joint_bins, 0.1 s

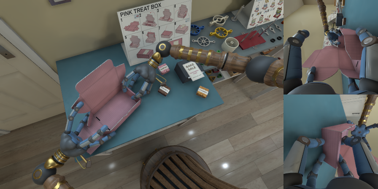R joints 63 44 -94 79 106 -68 -47, 631 -134 41, -4 86 -52, 67 41 62, 63, tips 0 -42 179, 41 0 179, -1 41 179, -42 0 179. L joints 33 12 -24 73 97 -97 -50, 619 92 118, 6 -100 4, -71 -7 -70, 195, tips 0 113 178, 102 0 181, 0 -102 181, -111 -3 178. Torso joints 462. Base. Camera 388 53 763, 26 -28 -93, -71 -71 2

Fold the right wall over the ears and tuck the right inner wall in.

129 129 128 131 128 128 130 82 128 128 128 128 128 128 128 128 128 128 128 128 128 128 128 128 128 128 128 255 128 129 127 129 128 128 128 127 128 127 128 127 128 128 128 128
